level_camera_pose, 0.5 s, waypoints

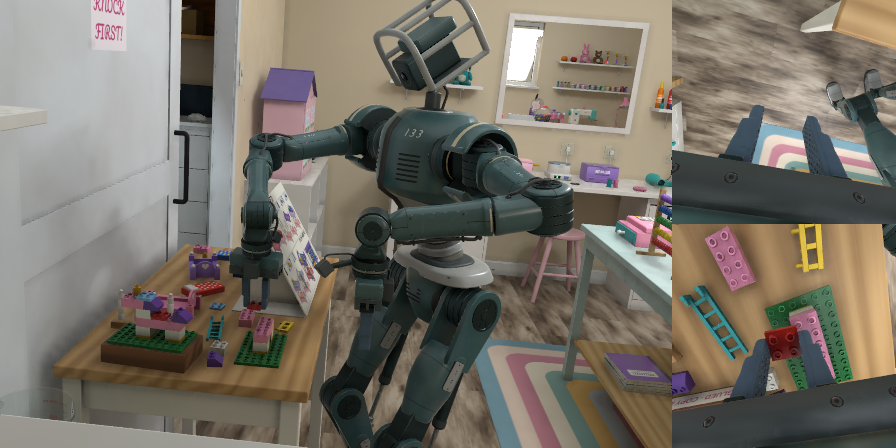R -141 545 1400, 1 100 10, 99 0 -17, 31. L 89 485 1111, 1 100 0, 5 0 100, 42. Base. Camera 638, 2 24 97, 100 -8 0
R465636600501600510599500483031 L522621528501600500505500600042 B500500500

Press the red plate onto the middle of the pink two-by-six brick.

R471640590500600509600500494001
